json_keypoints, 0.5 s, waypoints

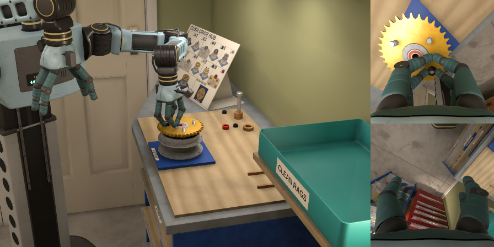R 560 -192 372, 0 0 -100, 0 100 0, 112, tips 19 -66 131, 19 66 131, -19 66 131, -19 -66 131. L 439 246 139, 6 1 -100, 17 -98 0, 0, tips 19 6 129, 19 -5 128, -19 -15 131, -19 14 130. Base. Camera 1507 -717 785, -66 63 -41, 69 72 0
{"right": {"points": [560.2, -191.4, 492.0, 560.1, -257.4, 372.1, 560.1, -125.7, 372.0], "thumb": [18.6, -65.9, 131.2], "index": [18.6, 65.7, 131.2], "middle": [-18.6, 65.7, 131.2], "ring": [-18.6, -65.7, 131.2]}, "left": {"points": [432.0, 244.7, 259.0, 440.4, 236.3, 139.2, 437.0, 256.0, 139.3], "thumb": [18.5, 6.3, 128.6], "index": [18.6, -5.4, 127.9], "middle": [-18.6, -14.5, 130.6], "ring": [-18.6, 13.8, 130.3]}, "base": [0.0, 0.0, 0.000]}

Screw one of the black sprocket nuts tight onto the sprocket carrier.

{"right": {"points": [560.7, -191.4, 491.8, 560.6, -257.4, 371.9, 560.6, -125.7, 371.7]}, "left": {"points": [425.4, 234.2, 258.6, 419.1, 222.7, 138.9, 437.6, 230.3, 138.9], "thumb": [18.5, 4.7, 128.6], "index": [18.6, -2.7, 126.9], "middle": [-18.6, -4.1, 126.7], "ring": [-18.6, 5.1, 126.8]}, "base": [0.1, -0.1, 0.000]}
